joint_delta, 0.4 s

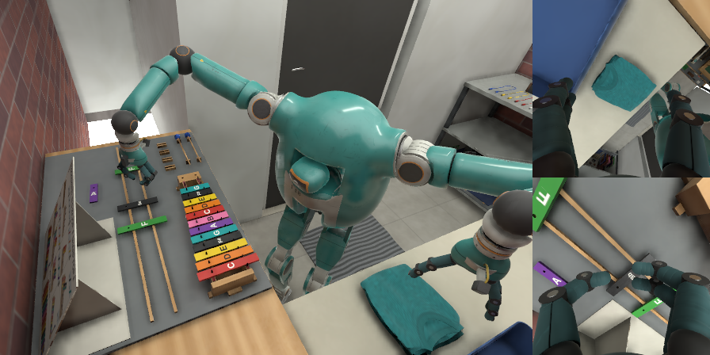R joints 42 109 -45 103 -77 70 86, 368 -533 908, -2 -3 -100, -26 97 -3, 26, tips 0 -22 130, 12 21 130, -12 21 131. L joints 14 107 23 115 -66 101 -55, 340 402 1081, 0 0 -100, 0 -100 0, 126, tips 0 75 145, 12 -74 147, -12 -74 147. Torso joints 453. Base. Camera 853 219 1646, -67 -36 -65, -53 85 8

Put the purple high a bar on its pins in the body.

R548375516250434582131501t500500500i500500500m500500500 L500501500500500500500500 B500500500
